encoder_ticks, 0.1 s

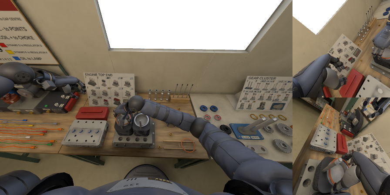R joints 47 5 -70 98 41 -71 13, 419 155 190, -2 -1 -100, 41 91 -1, 91, tips 15 -7 125, 24 99 126, 6 98 125, -10 41 61, -22 40 56. L joints 118 89 -115 116 90 -55 3, 469 373 352, 0 0 -100, -91 42 0, 24, tips 15 -27 124, 24 -67 125, 6 -67 125, -10 -40 66, -22 -39 59. Torso joints 811. Base. Head 2 49. Camera 128 3 739, 65 2 -76, 3 -100 0
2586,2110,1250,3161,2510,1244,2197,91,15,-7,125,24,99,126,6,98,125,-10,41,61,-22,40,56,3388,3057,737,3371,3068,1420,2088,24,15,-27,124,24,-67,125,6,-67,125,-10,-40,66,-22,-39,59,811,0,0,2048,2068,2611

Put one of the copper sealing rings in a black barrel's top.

2581,2112,1247,3158,2509,1248,2195,76,16,-4,126,23,97,126,7,95,125,-10,41,61,-21,40,56,3389,3057,738,3372,3068,1419,2089,25,15,-27,124,24,-67,125,6,-66,125,-10,-41,66,-21,-39,59,811,0,0,2048,2068,2611
